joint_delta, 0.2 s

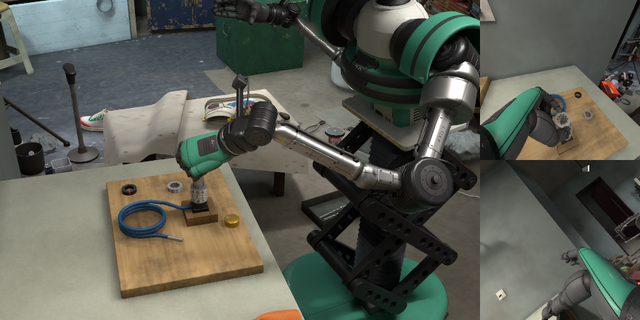R joints -25 -2 78 138 122 -55 13, 267 -433 1093, 77 63 0, 59 -72 35, 96, tips 15 -12 123, 21 106 124, 4 106 125, -13 107 122, -28 104 102. L joints 53 36 -28 94 71 -72 29, 590 116 967, -15 -58 -80, -97 23 2, 18, tips 15 -23 124, 14 -68 125, 7 -44 65, -10 -43 58, -22 -42 52. Torso joints 223. Base. Camera 920 1068 1583, -35 -78 -52, -91 41 0

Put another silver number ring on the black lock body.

L500491491504491500509485t501493499i501508498m500500500r500500499l501500499 B500500500
